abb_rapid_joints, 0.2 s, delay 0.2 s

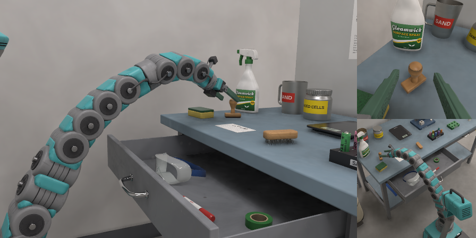R joints -6 10 0 8 17 19 163, 807 161 232, 81 33 -48, 38 -93 0, 62. Torso joints 210. Camera 103 -919 378, 41 90 -18, 91 -41 1
MoveAbsJ [-5.7,10.4,-0.3,8.2,17.3,18.8,163.0], vmax, fine, tool0;
g_MoveTo 62.1;
Set_torso [209.9];

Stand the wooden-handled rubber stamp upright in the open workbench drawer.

MoveAbsJ [-5.8,12.4,-0.9,6.5,17.0,18.8,164.5], vmax, fine, tool0;
g_MoveTo 49.8;
